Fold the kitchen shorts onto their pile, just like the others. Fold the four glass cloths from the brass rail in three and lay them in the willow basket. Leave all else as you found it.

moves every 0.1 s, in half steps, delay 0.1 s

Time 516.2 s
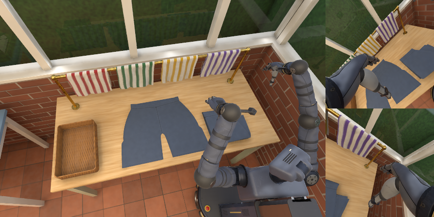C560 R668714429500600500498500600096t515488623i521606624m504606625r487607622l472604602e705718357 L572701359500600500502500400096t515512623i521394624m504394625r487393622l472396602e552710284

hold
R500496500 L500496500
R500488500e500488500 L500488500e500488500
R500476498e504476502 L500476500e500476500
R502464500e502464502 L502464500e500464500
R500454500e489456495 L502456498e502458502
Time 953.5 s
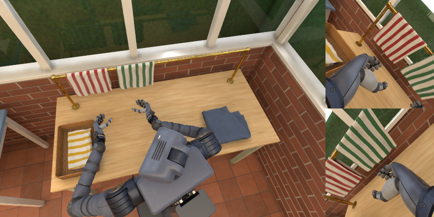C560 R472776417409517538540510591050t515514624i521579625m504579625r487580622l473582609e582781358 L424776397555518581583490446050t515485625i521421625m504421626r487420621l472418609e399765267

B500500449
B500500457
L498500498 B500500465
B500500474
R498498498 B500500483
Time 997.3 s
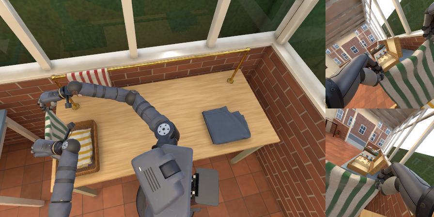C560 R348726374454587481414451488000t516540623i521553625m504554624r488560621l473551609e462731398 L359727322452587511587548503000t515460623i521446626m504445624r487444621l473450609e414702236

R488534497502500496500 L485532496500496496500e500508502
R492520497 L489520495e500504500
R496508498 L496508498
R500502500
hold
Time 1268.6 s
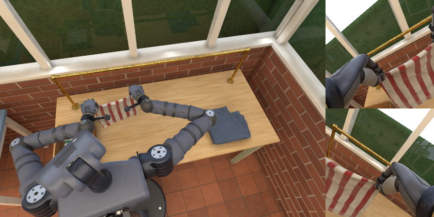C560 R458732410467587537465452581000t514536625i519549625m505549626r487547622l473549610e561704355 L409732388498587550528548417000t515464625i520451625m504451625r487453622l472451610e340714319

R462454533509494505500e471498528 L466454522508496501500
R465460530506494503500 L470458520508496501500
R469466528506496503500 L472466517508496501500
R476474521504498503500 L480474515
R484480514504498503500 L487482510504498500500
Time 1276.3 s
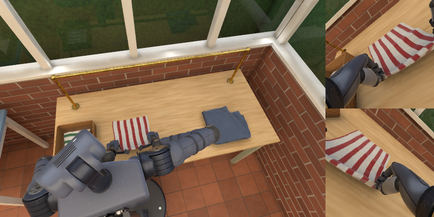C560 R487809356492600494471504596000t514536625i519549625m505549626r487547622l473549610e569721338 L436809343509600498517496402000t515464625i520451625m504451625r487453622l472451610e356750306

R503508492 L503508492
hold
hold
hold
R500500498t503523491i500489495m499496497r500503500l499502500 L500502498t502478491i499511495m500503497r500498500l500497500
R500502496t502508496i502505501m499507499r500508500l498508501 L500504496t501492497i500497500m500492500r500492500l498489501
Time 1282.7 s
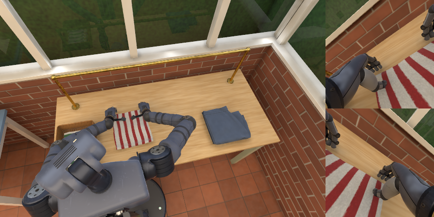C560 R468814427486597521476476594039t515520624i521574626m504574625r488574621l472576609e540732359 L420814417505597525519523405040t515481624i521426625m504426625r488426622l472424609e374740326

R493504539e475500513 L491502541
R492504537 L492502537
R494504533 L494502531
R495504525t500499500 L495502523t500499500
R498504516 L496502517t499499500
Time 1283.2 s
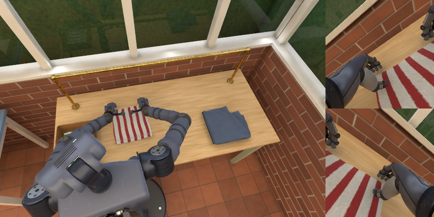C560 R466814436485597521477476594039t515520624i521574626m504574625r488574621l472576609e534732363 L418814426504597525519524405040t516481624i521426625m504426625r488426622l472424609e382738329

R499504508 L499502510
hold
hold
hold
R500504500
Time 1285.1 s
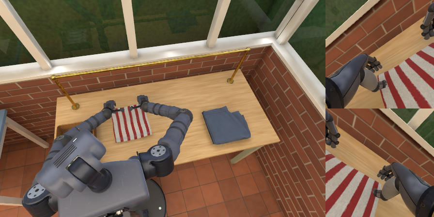C560 R467808433488598513476484596040t515519624i521574626m504574625r488574621l472576609e538725365 L419808423505598517519516403040t515481624i521426625m504426625r488426622l472424609e376736329

R512498462494498497500e520484498 L505496461492500499500
R515498456494498497500 L506498453492500501500
R516496452492500497500 L510500448492502501500
R518498445492500497500 L509500444492502499500e468502486
R519500441492498497500 L509498440492500499500e468500484
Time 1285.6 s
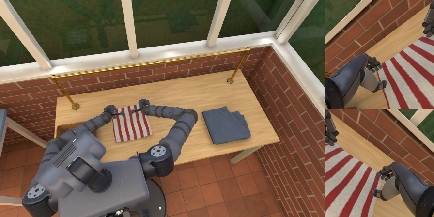C560 R471807419491599506474492596040t515519624i521574626m504574625r488574621l472576609e545722362 L421807408506599509518508402040t515481624i521426625m504426625r488426622l472424609e368737326

R519500441 L509498440492500499500e472502483
R518498445494500499500 L509500442e476506483
R515500456494500499500 L507500455496500498500
R511502471 L506500469496502498500
R504502485 L502502484
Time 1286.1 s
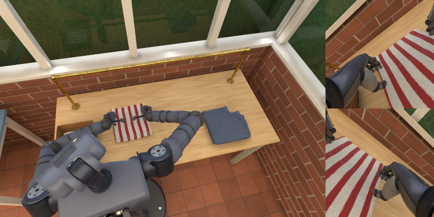C560 R475807408492600502474496596040t515519624i521574626m504574625r488574621l472576609e551720358 L423807397507600505518504402040t515481624i521426625m504426625r488426622l472424609e362738322

R502500496 L501502494498500500500
L500500500
hold
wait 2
L500498500
hold
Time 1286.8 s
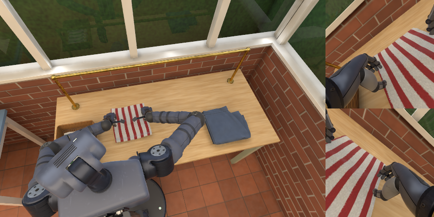C560 R475807407492600502474496596040t515519624i521574626m504574625r488574621l472576609e552720358 L423807396506600505518503402040t515481624i521426625m504426625r488426622l472424609e362738322

L502498500
hold
hold
hold
R497500508t500497500i500503499m500503500r500503500l500503500 L497500508t500503500i500497500m500497500r500497500l500497500
R496500517 L494500517
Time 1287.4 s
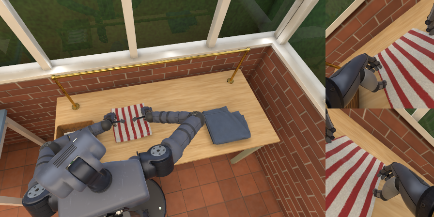C560 R475807408492600502474496596041t515519624i521575626m504574625r488575621l472576609e551720358 L423807397506600505518503402041t515481624i521425625m504425625r487425622l472423609e362738322

R493500529i500502500 L493500527i500498500
R492502537 L492502535
R491504541 L491504541
R489506542 L489506542
R491506539e474498519 L490506537
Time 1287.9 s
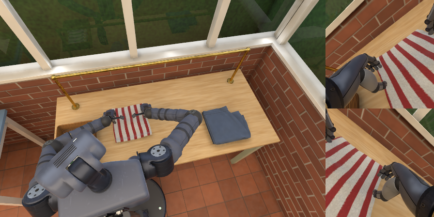C560 R473808418492600501474497596045t515517624i521577626m504577625r488577621l472579609e546721362 L421808406506600504518503402045t515483624i521423625m504423625r487423622l472421609e366737325

R492508533 L492508533e520492516
R493510527 L493510529
R494510521 L495512523
R498512514 L495514513
R499516508 L497514506
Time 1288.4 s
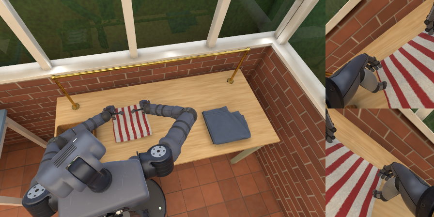C560 R471811425492600502474496596045t515517624i521577626m504577625r488577621l472579609e541722365 L419811413506600504518503402045t515483624i521423625m504423625r487423622l472421609e371736328

R498520502 L500518502
R498520500 L500522502
R500518500 L498520500
R502514500 L500514500
R500508500
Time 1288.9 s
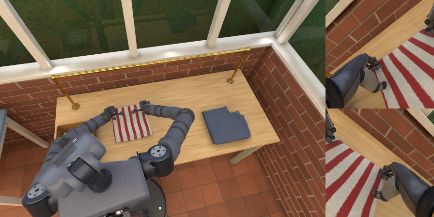C560 R471815425492600501474496596045t515517624i521577626m504577625r488577621l472579609e539725364 L419815414507600504518503402045t515483624i521423625m504423625r487423622l472421609e374738327

hold
L500502500
Rt500501501 L500502500
hold
Rt501501501
L498502500
hold
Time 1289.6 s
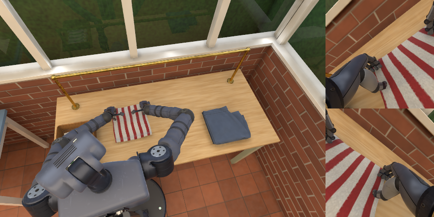C560 R471816425492600501474496596045t515517625i521577626m504577625r488577621l472579609e539725365 L419816413507600504518503402045t515483625i521423625m504423625r487423622l472421609e375738327

Rt501500500 Lt501500501
hold
Rt501500499
hold
Rt500506500i500495500m500495500r500495500l500495500 L500504500t500494500i500505500m500504500r500505500l500506500
Rt500505500
Ri500495500m500495500r500495500l500495500 Lm500504500r500505500l500506500
Rt500505500i500494500m500495500r500495500l501495500 Lt500494499i500504500m500504500r500505500l500505500
Ri500494500m500495500r500495500l501495500 Li500504500m500504500r500505500l500505500
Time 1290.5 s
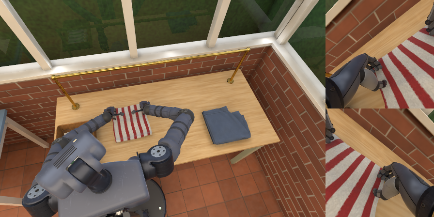C560 R471816425492600502474496596035t515521624i521570626m504571625r488571621l472573609e539725364 L419816413507600504518503402035t515478625i521429625m504428625r488429622l472428609e374738327

Rt500504500i500494500m500495500r500495500l500495500 Lt500495499i500504500m500504500r500505500l500505500
Rt500505500i500494500m500495500r500495500l500495500 Lt500496500i500504500m500504500r500505500l500505500
R500504500502500500500t500505500i500494500m500495500r500495500l500495500 L500502502502500502500i500504500m500504500r500505500l501505500
Rt500505500i500494500m500495500r500495500l500495500 Lt500497500i500504500m500504500r500505500l501505500
R502504500502500500500t500505500i500494500m500495500r500495500l500495500 L500504500502500500500t500496500i500504500m500504500r500505500l500505500
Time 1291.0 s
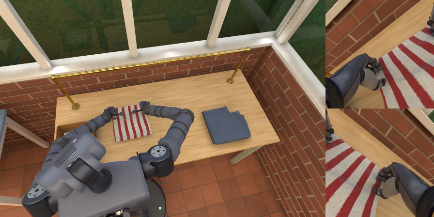C560 R471816425492600502474496596022t515526625i521562626m504564625r488564622l473565609e539725364 L419816413506600505518504402025t515474624i521434625m504434625r488436622l472435609e375738327

Rt500506500i500494500m500495500r500495500l500495500 L500504500502500500500t500496500i500504500m500504500r500505500l500505500
R502504502502500500500t500506500i500494500m500495500r500495500l500495500 L498504500502500500500t500496500i500504500m500504500r500505500l500505500
R500504502504500502500t500506500i500494500m500495500r500495500l500495500 L500504502504500500500t500496500i500505500m500504500r500505500l500505500
R500504500t500506500i500493499m500495500r500495500l500495500 L500504502504500502500t500496500i500505500m500505500r500505500l500505500
Rt500506500i500493499m500495500r500495500l500495500 L500504500504500502500t500496500i500505500m500505500r500505500l500505500
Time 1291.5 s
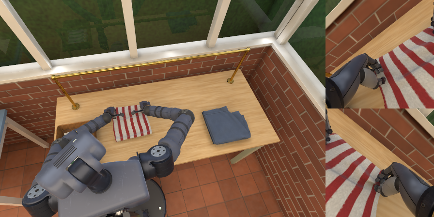C560 R471816425491600504474493596006t515533625i521553626m504556626r488556622l472558609e540726364 L419816413506600507518506402014t515469624i521441625m504440625r487444622l472443609e374739326

R502504500504502502500t500506500m500494500r500495500l500495500 Lt500495500i500505500m500505500r500505500l500505500
Rt500507500m500494500r500495500l500495500 L498504500502500500500t500495500i500505500m500505500r500505500l500505500
R502506500502500500500t500503499m500493499r500495500l501495500 Lt500495500i500505500m500505500r500505500l500504500
Rt500513496i499493498m501495498 Lt500495500i500505500m500505500
Rt501522492i498489495m501494496 Lt499494500i500506499m500505500
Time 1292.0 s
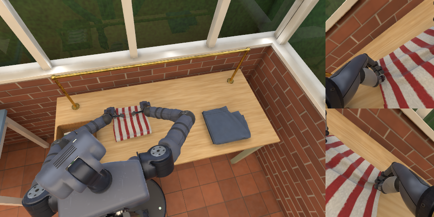C560 R471815425491599507474491596000t516535626i522550625m503550627r488548622l472550609e540726363 L419816413506599509518508402002t516464625i521448626m504447625r487451622l472450609e374739326

R500506500t502530488i498485493m501493495 Lt500493499m500505500
Lt500493498m500502499
Ri499484493 Lt501483494i499509496m501505497
Lt502475490i498513494m501506496
Lt502472489i498515494m501507497
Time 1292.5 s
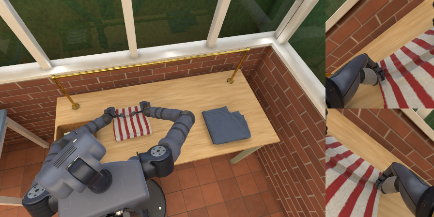C560 R471815425491599507474491596000t515538625i519551626m504550625r488547622l473549609e540727363 L419815413506599510518508402000t515463625i521450625m504450625r487453622l472451609e373739326

hold
hold
hold
hold
R502498500 L498500500500498502500
R504492498 L498492498
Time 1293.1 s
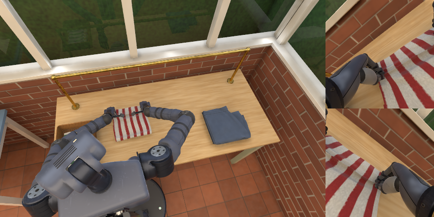C560 R471815425491599507474491596000t515538625i521551626m504550625r488547622l473549609e540726363 L419815413505599510518509402000t515460625i521450626m504450626r487453622l472451609e373739326

R503480496 L499482494
R501470492 L499472492502500500500
R501462490502502500500t503526489 L501462490e476484501
R503460490 L503458490e476480503
R501462492502500502500 L503462490e480484502
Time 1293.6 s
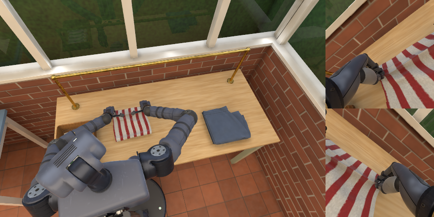C560 R471809423491599507475491596000t515538625i521551626m504550625r488547622l473549609e544723362 L419808411505599511519510402000t514459624i521451625m504450626r487453622l472451609e368736326

R501468494 L503468492502498500500e484490500
R501476494 L501476494
R502482496 L502484496
R500490498 L500490498
hold
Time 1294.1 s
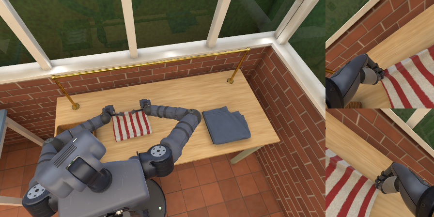C560 R472802422490599508475490596000t515538625i521551626m504550625r488547622l473549609e547720361 L420802410505599512520511402000t514459624i521451625m504450626r487453622l472451609e365735326

hold
hold
hold
hold
hold
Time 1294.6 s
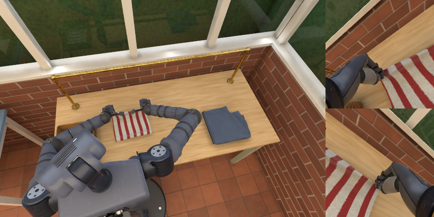C560 R472801422490599508475490596000t515538625i521551626m504550625r488547622l473549609e547720361 L420801410505599512520510402000t514459624i521451625m504450626r487453622l472451609e365735326

hold
hold
hold
hold
L500500498
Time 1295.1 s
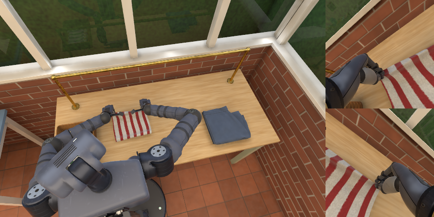C560 R472802422490599508475490596000t515538625i521551626m504550625r488547622l473549609e547720361 L420801410505599512519510402000t514459624i521451625m504450626r487453622l472451609e365735326

hold
hold
hold
R502488496502500500500 L502490496
R501476492504500502500 L501476492504500502500
R503460488506502503500 L503460488506500501500
